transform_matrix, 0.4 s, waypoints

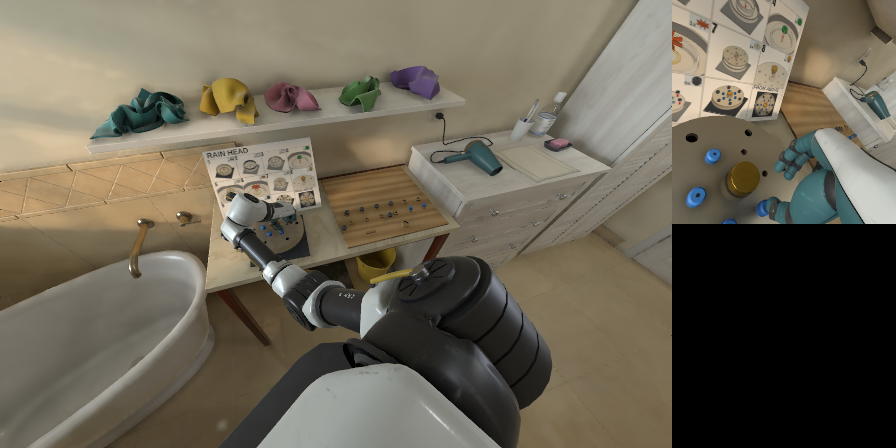R 554 -333 953, 1 -10 -99, 14 -98 10, 28, tips 15 25 124, 24 69 126, 6 68 125, -10 40 64, -22 39 56. Base. Head -47 48. Camera 46 -61 1558, 46 -49 -74, -73 -68 0
matrix: 0.990 0.144 0.014 0.554 0.144 -0.984 -0.100 -0.333 -0.001 0.101 -0.995 0.953; gripper: 0.028; thumb: 0.015 0.025 0.124; index: 0.024 0.069 0.126; middle: 0.006 0.068 0.125; ring: -0.010 0.040 0.064; little: -0.022 0.039 0.056
base: 0.000 0.000 0.000
head: -0.820 0.837

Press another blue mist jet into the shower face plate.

matrix: 0.990 0.143 0.017 0.553 0.144 -0.984 -0.100 -0.331 0.002 0.102 -0.995 0.941; gripper: 0.027; thumb: 0.015 0.026 0.124; index: 0.024 0.068 0.126; middle: 0.006 0.067 0.125; ring: -0.010 0.040 0.065; little: -0.021 0.040 0.058
base: 0.000 0.000 0.001
head: -0.812 0.840
